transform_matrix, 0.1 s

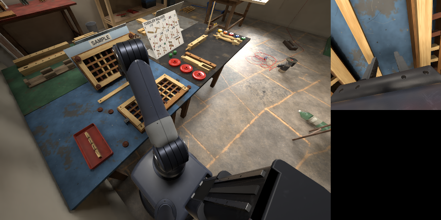R 621 -196 78, -1 0 -100, -100 -2 1, 46. Base. Head -46 56. Camera -9 101 664, 39 -41 -83, -72 -69 0
matrix: 0.021 -1.000 -0.007 0.621 -1.000 -0.021 0.002 -0.196 -0.002 0.007 -1.000 0.078; gripper: 0.046
base: 0.000 0.000 0.000
head: -0.809 0.971

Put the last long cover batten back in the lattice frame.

matrix: 0.021 -1.000 -0.002 0.666 -1.000 -0.021 0.003 -0.180 -0.003 0.002 -1.000 0.069
